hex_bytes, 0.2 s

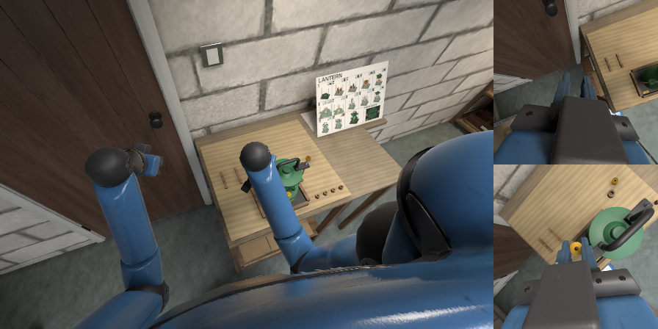R 52 623 429, 14 85 51, 96 0 -27, 22. L -270 517 362, -7 79 62, 98 18 -12, 24. Base. Camera 885, 0 83 56, 100 0 0

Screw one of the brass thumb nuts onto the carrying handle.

7748D06F87F5808824D01800800800800800800BE7800800800
